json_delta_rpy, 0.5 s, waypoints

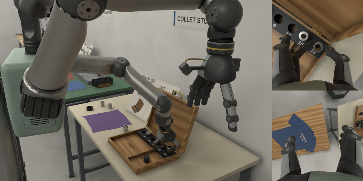R 481 -470 526, 0 0 -100, 0 100 0, 126, tips 0 -75 145, 23 74 147, 0 74 147, -23 74 147. L 639 67 64, 32 29 -90, 67 -74 0, 26, tips 0 23 145, 23 -79 145, 0 -20 146, -23 -79 145. Base. Camera 119 -951 788, 30 89 -34, 95 -32 -1

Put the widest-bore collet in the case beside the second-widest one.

{"right": {"position": {"x": -0.2, "y": 0.1, "z": 0.1}}, "left": {"position": {"x": -0.1, "y": 1.3, "z": -17.5}, "rotation": {"roll": 0.0, "pitch": -0.1, "yaw": 0.1}, "grip": 0.19, "thumb": {"thumb_x": 0.0, "thumb_y": 1.1, "thumb_z": 0.1}, "index": {"index_x": 0.0, "index_y": -0.6, "index_z": -0.3}, "middle": {"middle_x": 0.0, "middle_y": -1.1, "middle_z": 0.0}, "ring": {"ring_x": 0.0, "ring_y": 0.5, "ring_z": 0.2}}, "base": {"forward": -0.1, "left": 0.3, "turn_left": 0.0}}
